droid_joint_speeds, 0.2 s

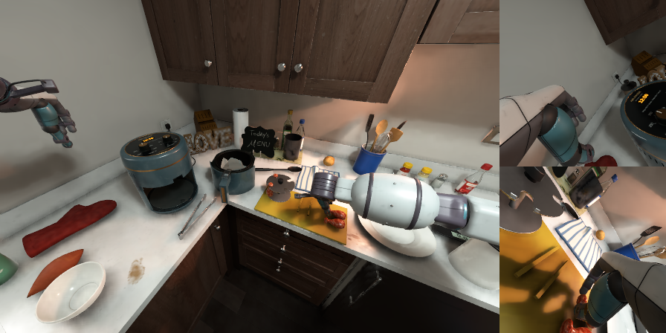R joints 81 57 -91 113 32 -91 74, 638 -353 950, -14 -37 -92, 94 -35 0, 9, tips 22 37 153, 24 78 155, 9 54 84. L joints 16 108 4 120 62 -66 72, 600 550 1329, 21 13 -97, -82 -51 -25, 49, tips 22 -23 153, 30 -93 154, 6 -93 154. Torso joints 550. Base. Head 0 36. Camera 141 1 1546, 81 0 -59, 0 -100 0

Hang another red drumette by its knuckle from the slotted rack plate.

[-0.17, 0.60, 0.30, 0.21, 0.30, 1.14, 0.29, 1.00, 0.000, 0.000, 0.000, 0.000, 0.000, 0.000, 0.000, 0.000, 0.000, -0.05, 0.01, 0.01, -0.01, -0.01, 0.02, 0.01, 0.59, 0.000, 0.000, 0.000, 0.000, 0.000, 0.000, 0.000, 0.000, 0.000, 0.004, 0.000, 0.000, 0.00, 0.00, 0.00]
